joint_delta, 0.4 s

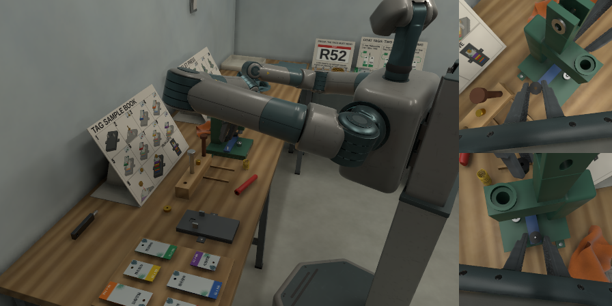R joints 70 33 -66 93 -94 85 -35, 648 -101 63, 0 37 -93, 100 1 0, 33. L joints 102 25 -108 118 -112 68 81, 599 37 99, 40 -13 -91, -32 -95 0, 26. Torso joints 599. Base. Camera -134 1020 751, 51 -70 -51, -80 -60 3

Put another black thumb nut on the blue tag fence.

R500500500500501500500500 L466462491465464489516474 B500500500
